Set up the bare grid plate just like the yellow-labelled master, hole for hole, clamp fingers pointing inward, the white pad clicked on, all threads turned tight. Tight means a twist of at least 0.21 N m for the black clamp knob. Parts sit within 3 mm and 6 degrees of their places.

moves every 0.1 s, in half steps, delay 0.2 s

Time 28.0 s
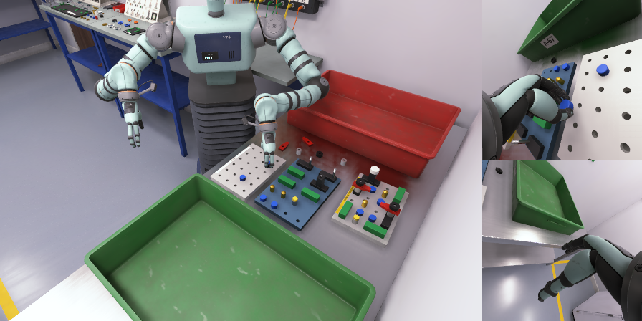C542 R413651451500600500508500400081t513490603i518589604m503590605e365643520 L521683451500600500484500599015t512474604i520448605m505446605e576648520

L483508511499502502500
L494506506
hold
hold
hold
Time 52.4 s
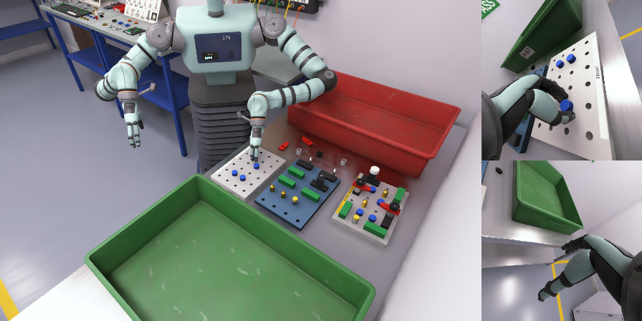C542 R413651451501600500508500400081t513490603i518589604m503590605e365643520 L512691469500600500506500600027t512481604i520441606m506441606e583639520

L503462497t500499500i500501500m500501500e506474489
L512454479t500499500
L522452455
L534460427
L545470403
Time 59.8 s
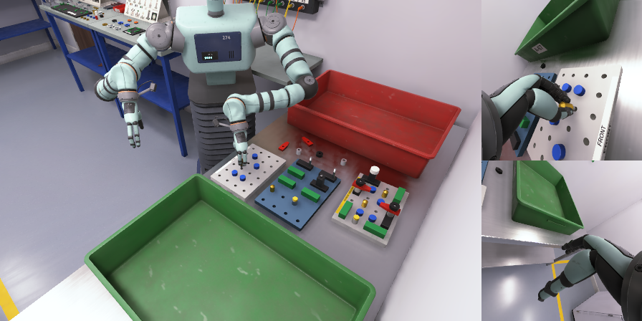C542 R413651451501600500508500400081t513490603i518589604m503590605e365643520 L498686454500600500472500596008t512473604i520454605m506450605e561638506

L501508503
L501508503t500492498
L501508503
L501508503
L501504503
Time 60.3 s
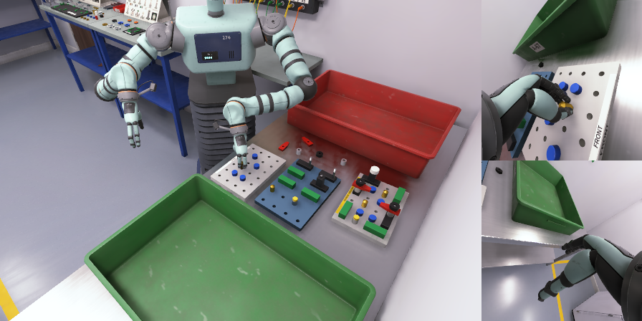C542 R413651451501600500508500400081t513490603i518589604m503590605e365643520 L498689454500600500472500596008t512472604i520453605m505450605e561640506

hold
Lt500492497m500507497
Lt500490497i499503499m500508497
Lt500491497
Lt500496499i500501500m500503499
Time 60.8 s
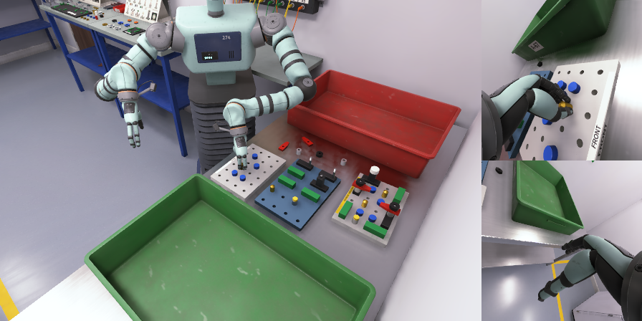C542 R413651451501600500508500400081t513490603i518589604m503590605e365643520 L498690454500600500472500596008t512472604i520453605m505449605e561640506

Lt500501500i500499500m499500500
Li500499500m500499500
Lt500502500i500498500m500498500
L501498503t500503500i500497500m500498500
L501498503t500504500i500496500m500496500
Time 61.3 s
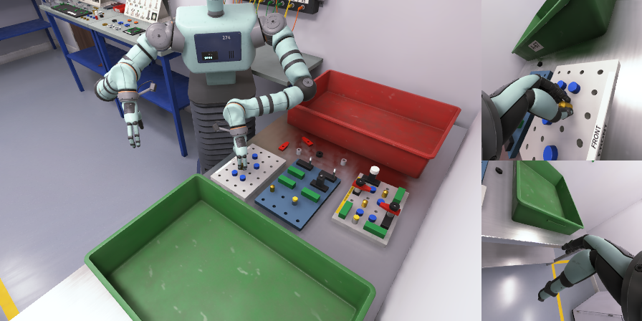C542 R413651451501600500508500400081t513490603i518589604m503590605e365643520 L498690454500600500472500596010t513473604i520452605m505448606e561640506

Lt500503500
Li500495500m500499500
hold
Li500497500m500500499
L501494503t500503500i500496500m500497499
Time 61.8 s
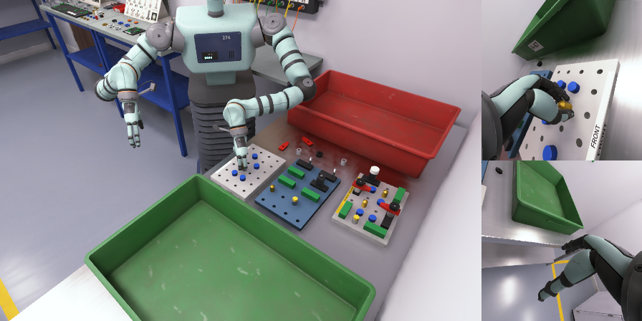C542 R413651451501600500508500400081t513490603i518589604m503590605e365643520 L498691454500600500472500596018t512477604i520448605m505444606e561641507

L501490503m500497500
L501478503500502500500
L502464501i500498500
L512456491t500502500i500498500m500498500e510474491
L524454479e514468490
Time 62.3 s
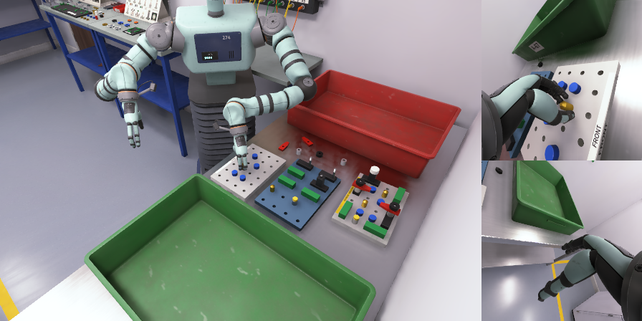C542 R413651451501600500508500400081t513490603i518589604m503590605e365643520 L498688454500600500473500596025t512479604i520442605m505442605e561640506

L543460458e521470495
L565474436e528474499
L578484424e525476502
L581494421499498502500e518482502
L572498428
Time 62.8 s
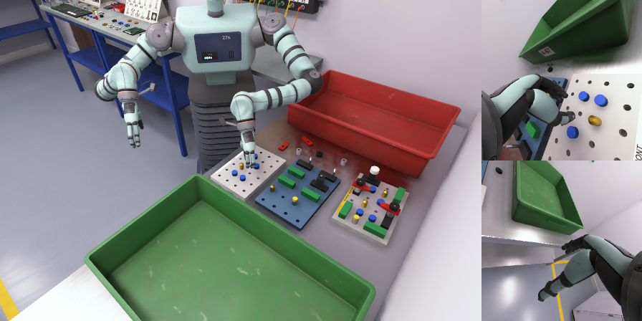C542 R413651451501600500508500400081t513490603i518589604m503590605e365643520 L507679445500600500473500596028t512481604i520440605m505440605e566632505

L561504443
L541504462
L523506478
L512506491
L504502499498500499500
